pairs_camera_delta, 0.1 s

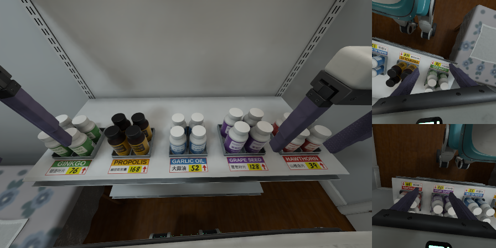R 235 41 245, 0 66 75, -100 -2 1, 100. L -291 48 231, 0 66 75, -90 33 -29, 100. Base. Head -3 48. Camera 350, 0 -67 -74

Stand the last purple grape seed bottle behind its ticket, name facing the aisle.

R: position x=+3 y=+6 z=-14 rotation rx=-0.7 ry=+0.0 rz=-0.1 | L: position x=+0 y=+7 z=-9 rotation rx=-0.7 ry=+0.1 rz=-0.1 | base forward=+0 left=+0 turn_left=+0.0 | head pan=-0.1 tilt=-0.1
